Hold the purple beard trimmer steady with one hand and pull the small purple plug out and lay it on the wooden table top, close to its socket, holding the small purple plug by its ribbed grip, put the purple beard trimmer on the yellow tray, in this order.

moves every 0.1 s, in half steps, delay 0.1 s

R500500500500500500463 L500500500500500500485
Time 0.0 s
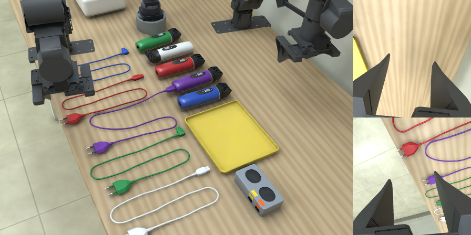C546 R441660421500600503596499528075 L583661462499600501596501528075

R505500503498496498500 L496498499498504502500
R517498506497488495500 L486496497493508503500
R528498512495478493500 L478496499491514502500
R541498519492468488500 L469498504487522503500
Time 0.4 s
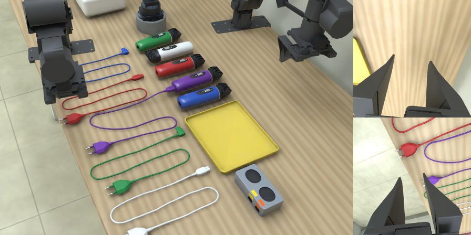C546 R443661421501600503595498532038 L581662462498600500597502526060

R548500524493462486500 L462498504485528505500
R552500525491460486500 L456500503483532505500
R552502525493460486500 L454502503483532505500
R552504527493458486500 L454502505485534505500
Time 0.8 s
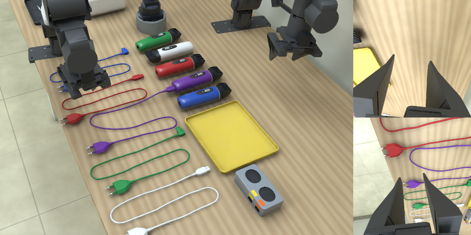C546 R452662426508600500584493554038 L575663463495600493600506508060

R552504527493456486500 L454502505484534507500
R551504529493458486500 L452502504484534507500
R552504527493458486500 L452502506484534507500
R552504527493458486500 L450502506483534505500
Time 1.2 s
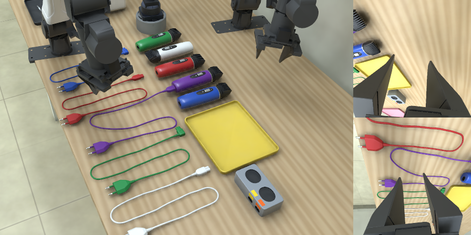C546 R460664430514599501568490573038 L567664464489599487599509488060

R553504529493458486500 L452502506483534505500
R553502529493458486500 L452500506484534507500
R554504527493458486500 L454502505484532507500
R554504526493458486500 L452502506484534507500
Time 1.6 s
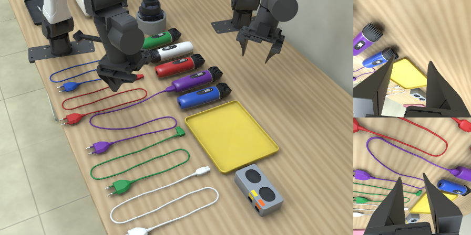C546 R471665436522597503541488591038 L557665466481596481593511464060

R552506527493458486500 L451504508485534505500
R552506527493456486500 L451504508482534507500
R551510529495458487500 L452504506482534507500
R551514529495458487500 L454502505484534507500
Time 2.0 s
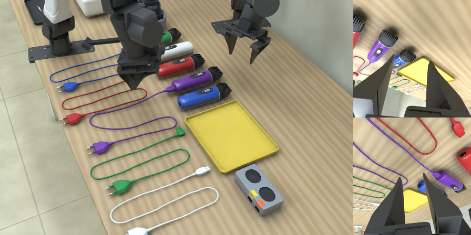C546 R480668441528596506513490599038 L549666467474594477582509444060

R552520527496458489500 L454502505484534507500
R552524527498458489500 L452504506484534507500
R554524527498458489500 L451504508485534505500
R554520527496458489500 L454504507485532505500
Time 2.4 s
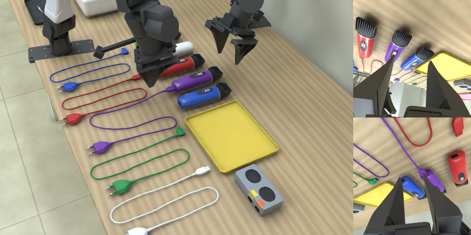C546 R488670446532594511488493599038 L541667468466591475570507429060

R556516526496458489500 L456502505484532507500
R554512524497460487500 L460502508484530507500
R550506516497466487500 L466500507487524505500
R541502511496476489500 L473498504491518504500
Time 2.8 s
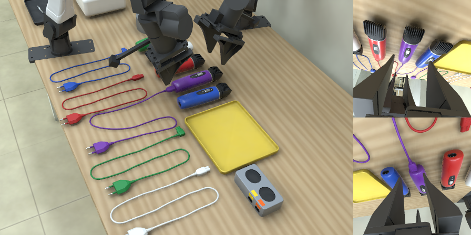C546 R498673451535592518459497591038 L533668470458587475552501415060

R530500504497484493500 L482498500
hold
R512500500499496496500
R510502502
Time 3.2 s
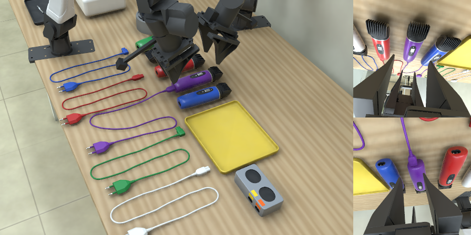C546 R502672452536591520452500588038 L530668470456586476548500412060

hold
hold
R504512503502498500500 L494510501500504500500
R501526504504498501500 L490528498504502499500
R499538504506498501500 L489546494507500497500
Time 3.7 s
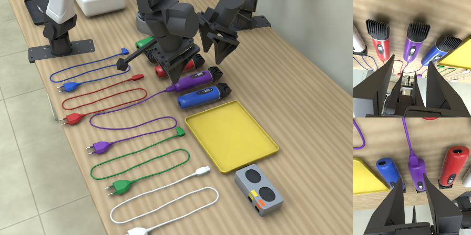C546 R502672452536591519452501588038 L530669470456586476548500412060

R497546504505498503500 L489560492507498497500
R496546501505498503500 L491562494505498495500
R494546501505498503500 L489560496505500495500
R494540501 L489554496505500497500
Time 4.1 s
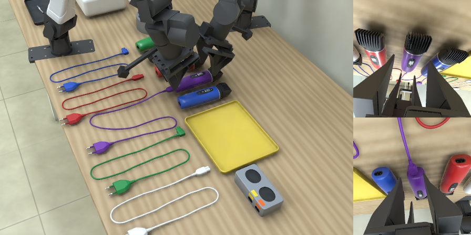C546 R502678452535591521452498588038 L528677468457588478548502412060

R496536501506500501500 L491548496
R498528502 L494538499
hold
hold
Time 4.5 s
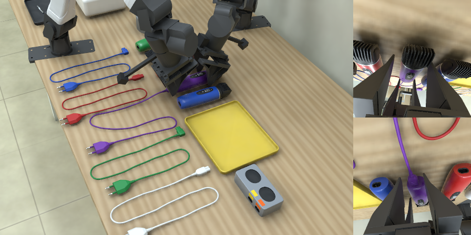C546 R501683452534591523452496588038 L526685467458588480548503412060

L502510502503498496466
hold
L500510502502500498500
hold
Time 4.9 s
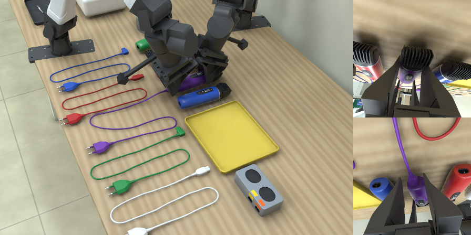C546 R501683452534591523452496588038 L526685467458589480548503412039

hold
hold
R500512502502498500470
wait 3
R495510497502500502500 L504512509505500497500
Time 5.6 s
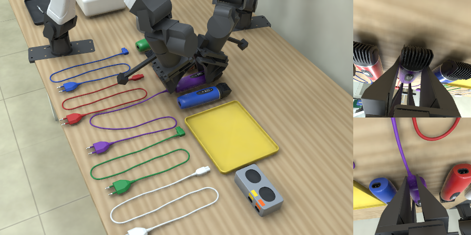C546 R501683452534591523452496587016 L526685467458589480548503412039

R472508488496504511500 L517522528514498491500
R448506477492508521500 L533534550524496483500
R425506468490512531500 L545544569533496478500
R404506462486514538500 L554552583538496473500
R389506454484516546500 L559554590541494470500
R373506451481516551500 L566554597543494468500
R368508448481518553500 L573556603548492467500
R364508449483518554500 L578556608550492465500
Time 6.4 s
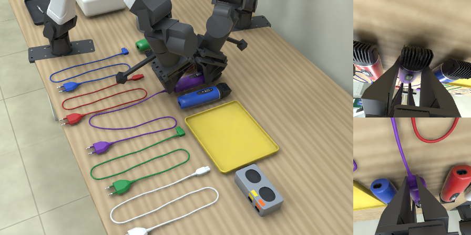C546 R499683451531593521453496588015 L527686467459589480548502413039

R362508449482518556500 L579558612550492464500
L580558615
R372508455483516552500 L577556610548492465500
R382508457484514548500 L574556607548492467500
R382510457 L574556605
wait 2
R369510452483516554500 L582558615551492462500
R358510448480518559500 L590560625556492458500
R348508446479518563500 L599564635560490455500
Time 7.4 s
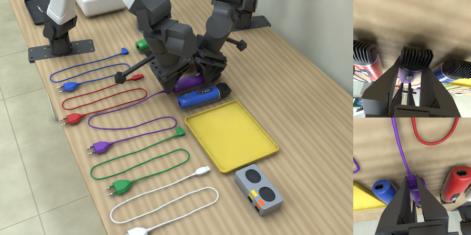C546 R498683450531593521453496588015 L526686466459589479548502413039

R338508444478518565500 L606566647565490452500
R331506440477518569500 L614568657568490449500
R328506442477518569500 L619568664571490445500
R395504474489510543500 L600568647565492452500
R470502508499498516500 L582566627557494461500
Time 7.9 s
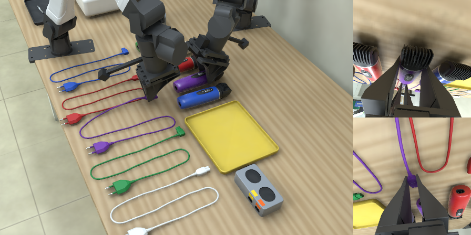C546 R486684444516598512461495592015 L529686468461590481550503413039

R492498509501496506500 L580566625555494460500
hold
hold
L580566625
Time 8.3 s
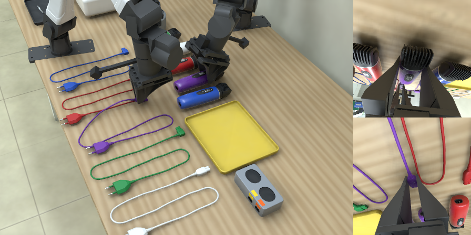C546 R480685443508599511463493592015 L529686468462590481550503413039

R493500503499498504500 L579564623555494462500
R509500496501498496500 L571560611550496465500
R524502491503496486500 L559552598545496471500
R544502487506492479500 L550546586538498475500
R553502480508490473500 L540538572533498478500
R556502477508490469500 L533532558526500483500
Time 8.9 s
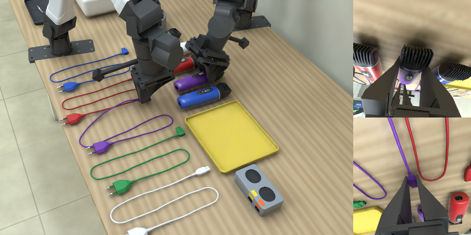C546 R483685443514598514460493591015 L528685468461590481550503413039

R551502480508492471500 L525524546521500488500
R544504485507492477500 L515518534516500493500
R533508487506494483500 L506512522511502496500
R525512489503496486500 L498506510504504499500
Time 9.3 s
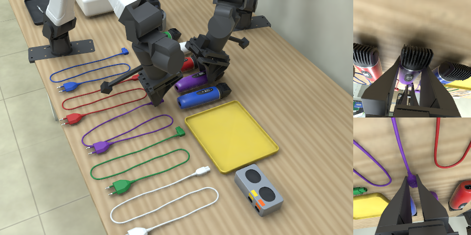C546 R492685440530593520454495589015 L528685467461590480550503413039

R520512492502496490512 L492500498499502504500
R515504495 L491500494499502504500
R506496499
R503494496498500498500
